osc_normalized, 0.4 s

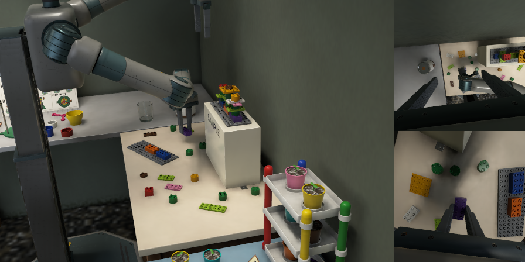R 554 63 60, 1 0 -100, -97 -23 -1, 30. L 663 81 502, 0 0 -100, 0 -100 0, 128. Base. Camera 109 -1808 911, 24 88 -41, 96 -28 -5

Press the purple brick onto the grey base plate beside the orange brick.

[-0.543, 0.034, 0.079, 0.000, 0.004, 0.154, 1.00, -0.002, -0.002, 0.001, 0.000, 0.000, 0.000, -1.00, 0.000, 0.000, 0.000]
